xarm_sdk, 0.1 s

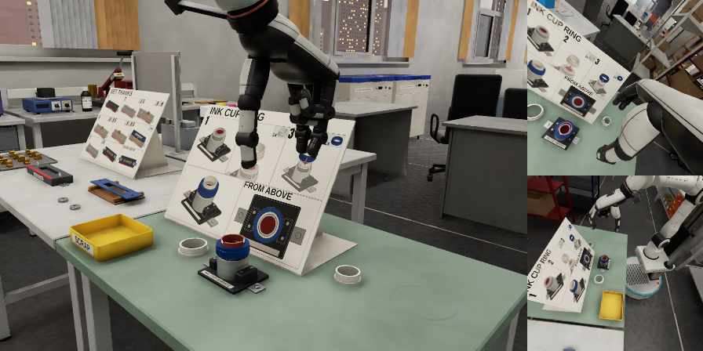R 556 65 243, 0 1 -100, 97 -25 0, 109, tips 22 1 177, 33 133 178, 9 130 178, -14 57 94, -30 55 85. Camera -11 -232 371, 84 48 -26, 50 -87 1
arm.set_servo_cartesian([556.0, 64.9, 242.7, -179.8, -0.3, 75.4])
arm.set_gripper_position(678)
arm.move_thumb(21.6, 1.4, 176.8)
arm.move_index(33.4, 132.6, 178.2)
arm.move_middle(8.7, 130.4, 177.9)
arm.move_ring(-14.5, 57.5, 93.9)
arm.move_little(-30.4, 55.0, 84.5)

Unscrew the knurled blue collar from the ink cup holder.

arm.set_servo_cartesian([567.8, 68.2, 234.1, -180.3, -0.1, 65.9])
arm.set_gripper_position(551)
arm.move_thumb(21.6, 12.4, 176.8)
arm.move_index(33.4, 121.6, 178.2)
arm.move_middle(8.7, 118.4, 177.9)
arm.move_ring(-14.6, 57.6, 93.9)
arm.move_little(-29.9, 55.0, 84.2)
